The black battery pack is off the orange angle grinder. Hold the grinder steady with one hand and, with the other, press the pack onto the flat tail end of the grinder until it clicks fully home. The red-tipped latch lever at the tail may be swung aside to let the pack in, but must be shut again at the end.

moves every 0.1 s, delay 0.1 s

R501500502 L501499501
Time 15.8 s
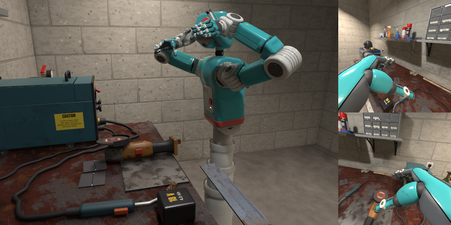C516 R497509501488559421404473495063t510492581i514569582m503570583r492570580l481569568e494513571 L518493440410543487501530596063t510508581i514430582m503430583r492430580l481431568e586515439

Lt500501500i500498500
R501499501 Lt500505498i500493497m500496498r500498499
R501499501 L501500502t500511494i500488493m500490494r500493496l500496498
Lt499514491i500482488m500487492r500487492l499492494
Lt500512490i500489491m500488492r500486491l498488490
Li500492493m500491493r500491494l498489489
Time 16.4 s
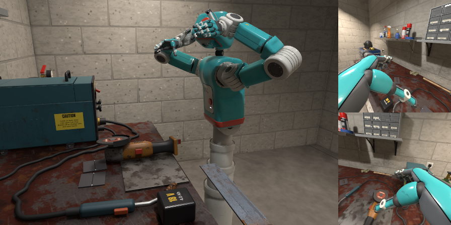C516 R497509501488560421404473495063t510492581i514569582m503570583r492570580l481569568e494513571 L518493440410543487501530596063t509520575i514417575m503419576r492420575l481426564e586515439

Li500496496r500494495l499493492
Li500499498
hold
R501504500500498502500 L501506497501499499500
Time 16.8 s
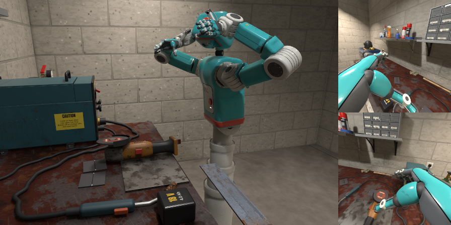C516 R497509501488560421404473495063t510492581i514569582m503570583r492570580l481569568e494513571 L518493440410543488501530596063t510524569i514413570m503413571r492412569l480419556e586515439

R501511498502495505500 L500516490502498496500
R500514497503493507500 L499522486503497494500
R500514497502493507500 L497523487503497494500e490520491
R500513498502494506500 L497522489503498495500l500499498e509506502
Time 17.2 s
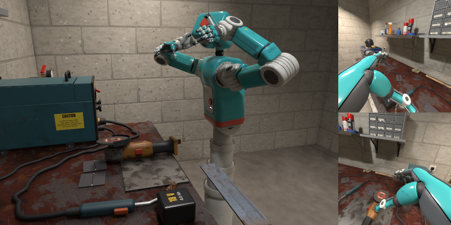C516 R497513499489561421407467487063t510492581i514569582m503570583r492570580l481569568e493517572 L517501435414548487500526597063t510525569i514413570m503412571r492412568l480418556e581523435

R501513498502494506500 L499522489504498495500e520499507
R501517497503492508500 L500528483505497493500
R500523495504489511500 L498537477506496491500
R500526494505488512500 L496542474506495489500
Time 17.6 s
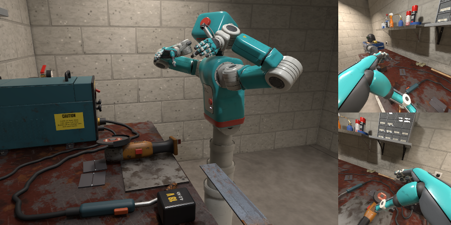C516 R497520497491563423413457476063t510492581i514569582m503570583r492570580l481569568e492524574 L516512428419557487498520598063t510525569i514413570m503412571r492412568l480418556e589522439

R500527493505488512500 L495544474507495489500
R500527493504487512500 L496544474507495489500
R500527494504487512500 L496543475506495489500
R500526494505488512500 L496542475506495489500
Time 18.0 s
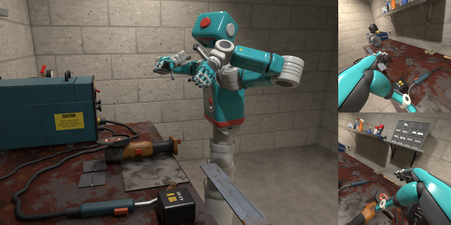C516 R496532494493567426428445457063t510492581i514569582m503570583r492570580l481569568e492533576 L514531416430570488493511599063t510525569i514413570m503412571r492412568l480418555e589522438

R500526494505488512500 L496542474507495490500
R499526494505488512500 L496542474507495490500
R500527494504488512500 L496543475506495489500
R500527493504487512500e502516499 L495543475506495489500
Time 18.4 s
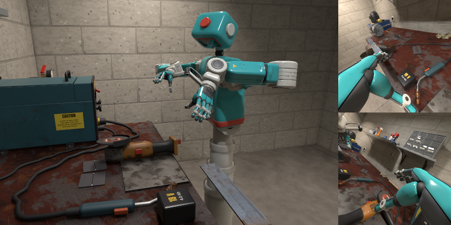C516 R496544491494571430448438442063t510492581i514569582m503570583r492570580l481569568e493539577 L512550405443581491487502599063t510525569i514413570m503412571r492412568l480417555e582525435

R500527493505487512500e502516497 L495542474506495490500
R500526494505488512500e502515496 L495542475506495490500
R501526494504488512500e501512495 L495543476506496490500
R501526494504488512500e500508494 L494539482505497493500
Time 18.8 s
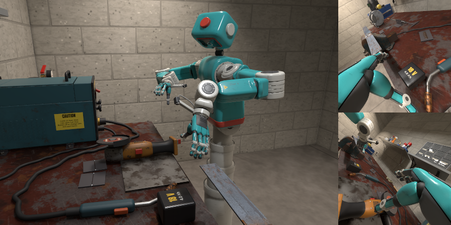C516 R495556487494575434472435430063t510492581i514569582m503570583r492570580l481569568e494546576 L510569393456590495480495598063t510525569i514413570m503412571r492412568l480417555e571534432

R500527494505487512500e499505492 L493532489503498496500
R500526494505487512500e498503490 L495519496501498498500
R501526493505488512500e497502488 L499507500
R501527493505488512500e497502485
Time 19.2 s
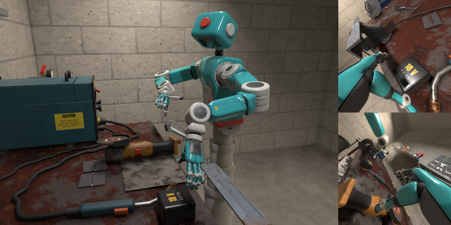C516 R495568484492578438498437422063t510492581i514569582m503570583r492570580l481569568e493548572 L507581389462592498477492597063t510525569i514413570m503412571r492412568l480417555e564539432

R500529492505488512500
R499528490503490510500
R499525488502494506500
R500517491501497503500
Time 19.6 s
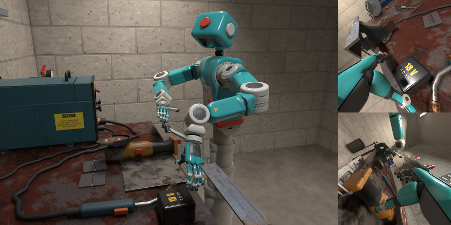C516 R495580480489580441519443420063t510492581i514569582m503570583r492570580l481569568e493550565 L507581389462592498477493597063t510525569i514413570m503412571r492412568l480417555e564539432

R500507497
hold
R501499502
hold
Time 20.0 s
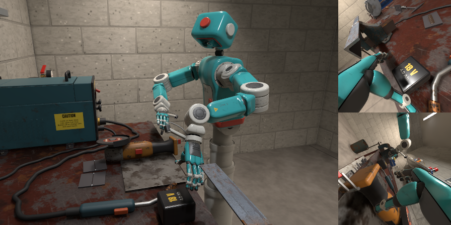C516 R494583478489580441521444420063t510492581i514569582m503570583r492570580l481569568e493550564 L507581389462592498477493597063t510525569i514413570m503412571r492412568l480417555e565539432

hold
hold
R502498502 L501498503
hold
R501499502
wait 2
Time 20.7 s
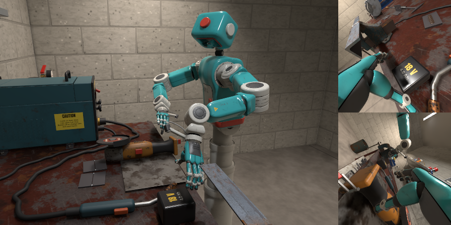C516 R494583478489580441521444420063t510492581i514569582m503570583r492570580l481569568e493550564 L507581389462592498477493597063t510525569i514413570m503412571r492412568l480417555e565539432

R500507496t500503501i500497501m500499500r500496500l500497502 L499507496t500498503i500503503m500503503r500504503l501502502
R500515490500499500500t500511502i500495501m500497500 L497516492t500494505m500502501
R499519487t500503501i500497501m500496500 L495521491t500498502m500503502
R499519487t500511501i500495501m500496500 L494521493500499500500t500493504i500504502m500502501r500501501l500499499
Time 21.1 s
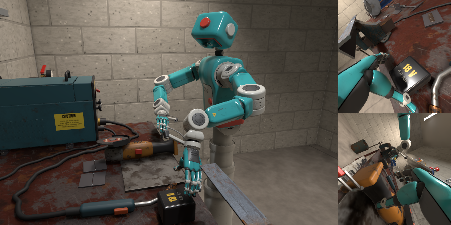C516 R494588474490580441522444420057t510499583i514565583m503567583r492566580l481566569e494553559 L506587386462592498477492597063t510521573i514416573m503415572r492415571l481421559e560543432

R499516490t501523499i500488501m500493500 L494518498t500484508i500509504m500505502
R499512492t500503500i500499500m500498500 L494515502t500499500i500502501m500500501
R500510494t500489499i500505499m500502500 L496512503t500507496i500496498
R501508494t500483498i500508498m500503500 L497509504
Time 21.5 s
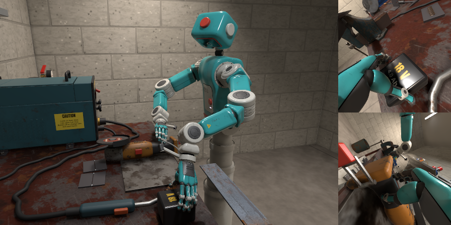C516 R493594470490580441522444420049t510505584i514562584m503564583r492566580l481566569e496557554 L503594385462592498476492597063t510517575i514419574m503416574r492416571l480419557e555547434

R501504497t500490498 L498504503t500505497
Rt500497499i500501500
hold
Rt500501500 L501499503
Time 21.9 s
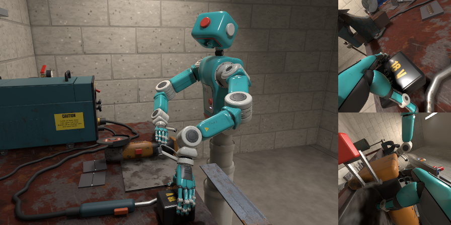C516 R493596469490580441522444420061t510495582i514566583m503565583r492566580l481566569e496558553 L502595385462592498476493597063t510522572i514416573m503416574r492416571l480418556e554548435

Ll500501501
hold
Ll500501501
Lt490496503m500507506
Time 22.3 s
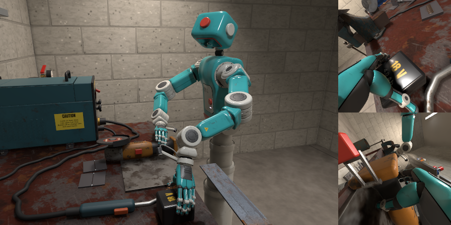C516 R493596469490580441522444420059t510496582i514566583m503565583r492566580l481566569e496558553 L502596385462592498476492597063t510522572i514416573m503416574r492416571l480419557e554548435

Lt488487506m500511505
Lt491481507m500512505
Lt498479506m500513504
Lt501475505m500512503
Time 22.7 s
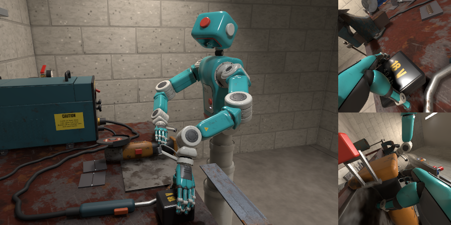C516 R493596469490580441522444420059t510496582i514566583m503565583r492566580l481566569e496558553 L502595386462592498476492597063t501512578i514416573m502424579r492416571l480419557e554548434

R501500501 Lt501476505m500515503l500501502
Lt499479504l500502502
Lt498482504m500518502
Lt497484503
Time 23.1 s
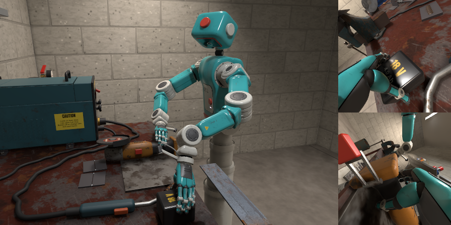C516 R493596469490580441522444420059t510496582i514566583m503565583r492566580l481566569e496558552 L502595386462592498476492597063t502507579i514416573m502422579r492416571l480419557e554548434

Lt496485503m501517502
Lt495484503m501518502
hold
L501502501
Rt500506500i500496499m500495500r500495500l500496502
L501500502
R501499501t500506500m500495500r500495500l500496502 L501499502
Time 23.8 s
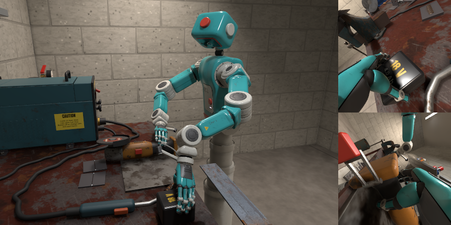C516 R493596469490580441522444420051t510501582i514562583m503562583r492562580l481563571e496558552 L502595385462593498476492597063t501506580i514416573m503423580r492416571l481419557e554548434

Rt500506500i500495500m500495500r500495500l500496501 L501498501
Rt500506500i500493500m500495500r500495500l500495501 L501497502
Rt500506500m500495500r500495500l500494500 L501495502
Rt500501500i500499500m500499500r500499500l500495500
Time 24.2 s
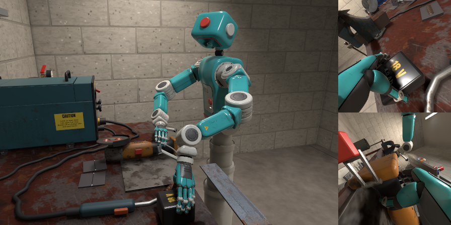C516 R493596469490580441522444420042t510505582i514557582m503558583r492558580l481556572e496558553 L502595385462593498476492597063t498506579i514416573m502423580r492416571l480420558e554547434

Rt501516498i500493500m500497499r500498500 Lt500486503
Rt502530492i500485499m500492499r500496500 L502496503t502486503
Rt504539485i499478496m500488498r500494500
Ri499478496
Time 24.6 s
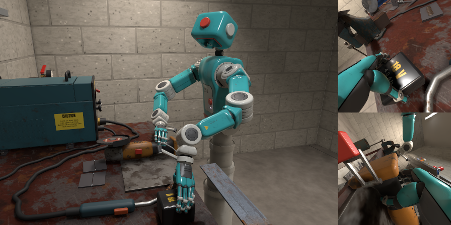C516 R493596469490580441522444420039t510508582i514556583m503558583r492558580l481553572e496558553 L502594385462592498476492597063t499505580i514416573m502424580r492416571l481420558e555547434

Rt504538484i499477495m500486497r500493500l500498500 Ll499500500
L502496502
L502493502
Ri500477495 L502488502
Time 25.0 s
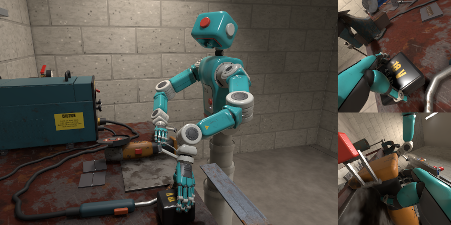C516 R493596469490580441522444420039t510508582i513556583m502557583r491557580l481552572e496558553 L502593385462592498476492597063t499505580i514416573m502424580r492416571l480420558e555547434

L501482502
L502477502
L502477502
L502480502
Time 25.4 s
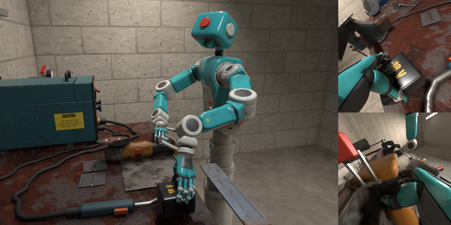C516 R493596469490580441522444420039t510508582i514556583m502557583r491557580l481552572e496558553 L502586385462592498476492597063t499505580i514416573m502423580r492416571l480420558e557544433

L501487502
hold
hold
hold
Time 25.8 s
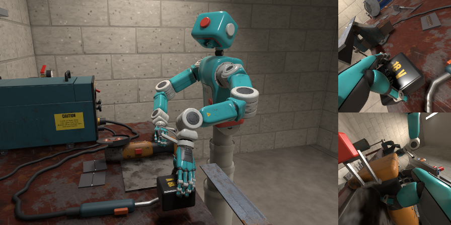C516 R493596469490580441522444420039t510508582i514556583m502557583r491557580l481552572e496558553 L502583385462592498476492597063t499505580i514416573m502423580r492416571l480420558e557543433

hold
L502497502499500500500
L502498503
hold
L502497502
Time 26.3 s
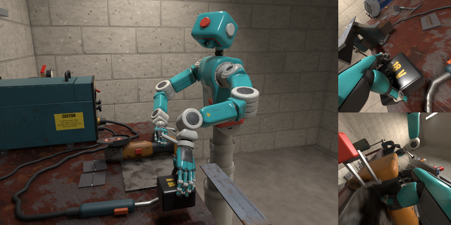C516 R493596469490580441522444420039t510508582i514556583m502557583r491557580l481552572e496558553 L502584386462592497476493597063t499505580i514416573m502424580r492416571l480420558e557543433

hold
L502497502
L502497502500500501500
L501496502500501504500
L500496502499502508500
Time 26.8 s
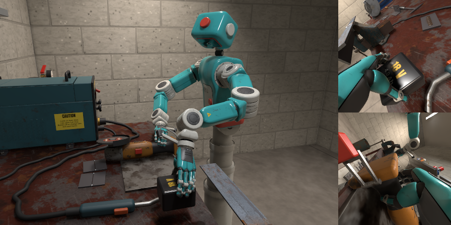C516 R493596469490580441522444420039t510508582i514556583m502557583r491557580l481552572e496558553 L502583385459591498477492597063t499505580i514416573m502424580r492416571l480420558e558543433

L498495501499503512500
L498494501499504516500
L498494501499504518500
L499494501499504518500
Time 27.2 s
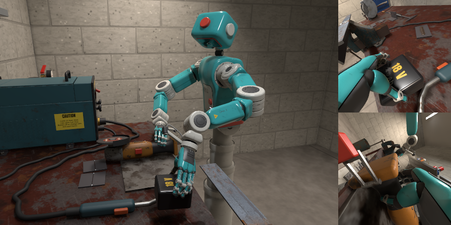C516 R493596469490580441522444420039t510508582i514556583m502557583r491557580l481552572e496558553 L500582385440580499484489598063t498502580i514416573m502427581r492416571l480420559e563542432

L499495501499505517500
L499497501500505517500
L500497501500505517500
L501496501499506517500t500499500
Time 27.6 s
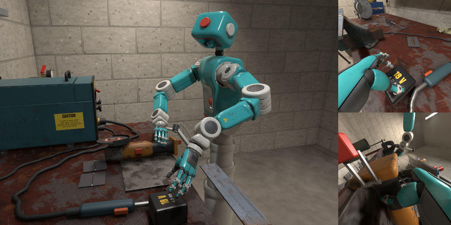C516 R493596469490580441522444420039t510508582i514556583m502557583r491557580l481552572e496558553 L499580385422563504494487599054t500491582i514416573m503440581r492416571l480421559e567541432

L503495502499506517500
L504496504500506517500
L505496506500507516500
L506496508500506515500
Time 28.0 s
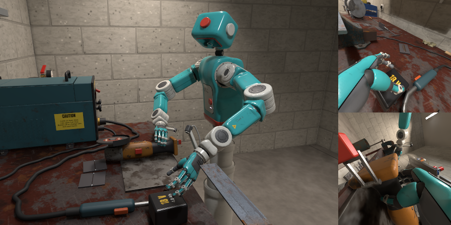C516 R493596469490580441522444420039t510508582i514556583m502557583r491557580l481552572e496558553 L499578385410542511507488599053t500491582i514416573m503440581r492416571l480421559e569542432

L508497512500506516500e510515504
L511497516499506517500
L516498521498505517500
L519498526497503517500
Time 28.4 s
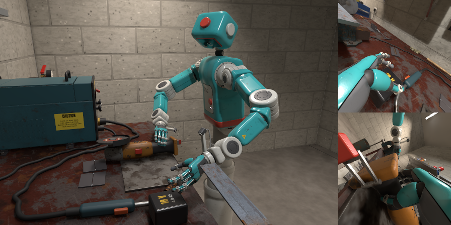C516 R493596469490580441522444420039t510508582i514556583m502557583r491557580l481552572e496558553 L503576391404519519518492598053t500491582i514416573m503440581r492416571l480421559e576548435

Rt503538484r502493499 L522500534497501517500
L525502540497500517500
L525503544496498516500
L524505547495496515500
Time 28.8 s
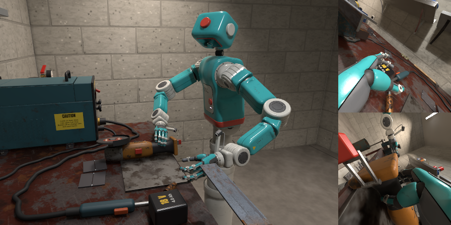C516 R493596469490580441522444420039t510508582i514556583m502557583r492557580l481552572e496558553 L512577406402497519518501598053t500491582i514416573m503440581r492416571l480421559e590559446

L522507549496495513500
L519508549496494512500
L517509549496493511500
L516510549497493511500
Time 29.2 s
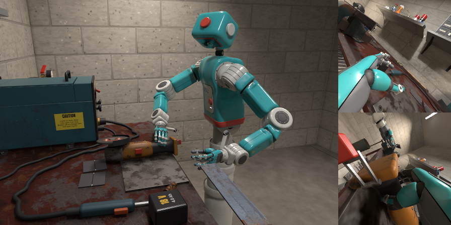C516 R493596469490580441522444420039t510508582i514556583m502557583r492557580l481552572e496558552 L521580427403480510508510599053t500491582i514416573m503440581r492416571l480421559e597570465

L515510550497492510500
Rr500494500l500498500 L512511551496492510500
L509511551496491510500e496510532
L506511551497491509500e492509524
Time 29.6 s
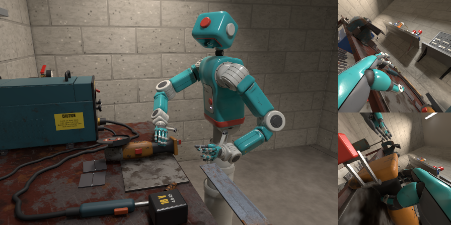C516 R493596469490580441522444420039t510508582i514556583m502557583r492557580l481552572e496558552 L526585448406466499493515599053t500491582i514416573m503440581r492416571l480421559e598575481

L501511550497491509500e488511517
L496510548497491508500e481513513
L491507541498493506500e480513509
L489504531499496503500e482510506
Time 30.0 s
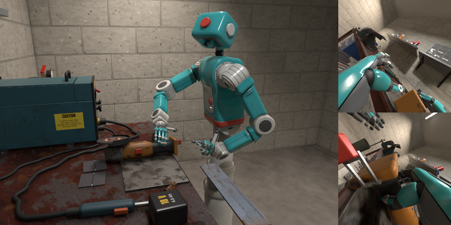C516 R493596469490580441522444420039t510508582i514556583m502557583r492557580l481551572e496558552 L524589467411456488479517596053t500491582i514416573m503440581r492416571l480421559e592580487

Rt504538483m501487498l500500501 L490503522e486508502
L492503516e488506499
Rl500498500 L495502510e492504498
R501499501500499500500l500499500
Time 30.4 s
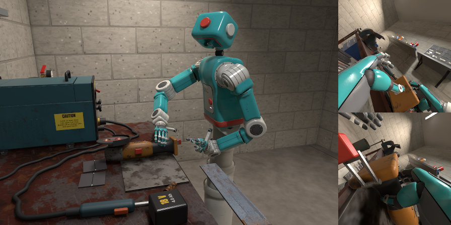C516 R493596469490580441522444420039t510508582i514556583m503557583r492558580l481552573e496558552 L520590475412455487477517596053t500491582i514416573m503440581r492416571l480421559e587582488

hold
hold
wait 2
L501500500
L500500499
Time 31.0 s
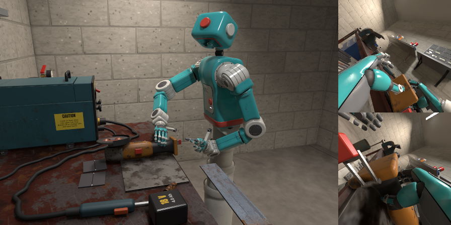C516 R493596469490580441523444420039t510508582i514556583m503557583r492558580l481552572e496557552 L520590475412455488478517596053t500491582i514416573m503440581r492416571l480421559e587582488

hold
hold
hold
L507497489500501500500t507518497i500504503m500481496r500503502l501501501e506497487
L513494475500502498500t510531491i500500501m500478494r500499500l500499498
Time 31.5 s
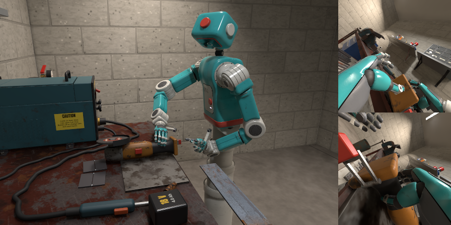C516 R493596469490580441523444420038t510508582i514556583m503557583r492558580l481552572e496557552 L520590474412455488478517596054t500491582i514416573m503439581r492416571l480421559e588582485

Rl501499500 L515491461499505495500r500499499l500498498
L512488452499508493500t503516492i500499499m500491495
L506486448499509491500t501505496i500500499
L499485447499510489500t501502498
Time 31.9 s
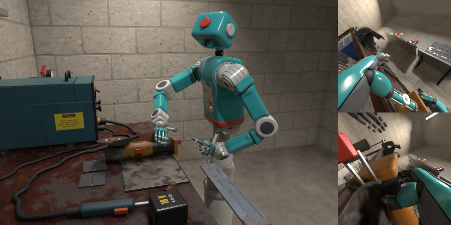C516 R493596469490580441523444420039t510508582i514556583m503557583r492558580l481552572e496557552 L526586456408462496488520597063t509521574i514416574m503417575r492415571l480419558e596573470

L493485448499510488500
L489485449499509487500
L485486450500508487500
L483486451500507487500
